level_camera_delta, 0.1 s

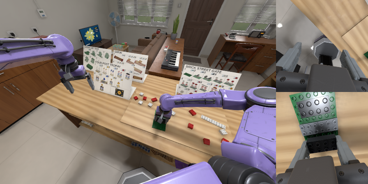R 165 609 331, 0 100 0, 95 0 -30, 63. L -300 337 367, 0 100 0, 97 0 25, 94. Base. Camera 671, 0 70 71, 100 0 0

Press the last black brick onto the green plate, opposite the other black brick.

R498501498500500500490 L500500500 B500500500
